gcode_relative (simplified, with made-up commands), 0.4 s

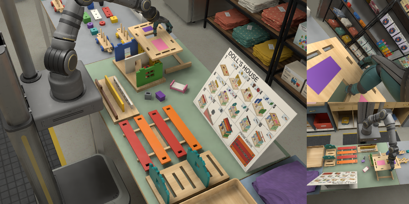R 586 168 169, 0 -5 -100, 100 3 0, 54, tips 13 6 105, 20 72 105, 5 72 105. Base. Camera -89 -1098 1103, 32 64 -70, 90 -44 0

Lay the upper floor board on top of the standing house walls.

G91 G1 X-66.1 Y-4.6 Z-22.8 A-2.2 B0.3 C1.8 S39.3
M100 (thumb) -1.6 0.6 0.1
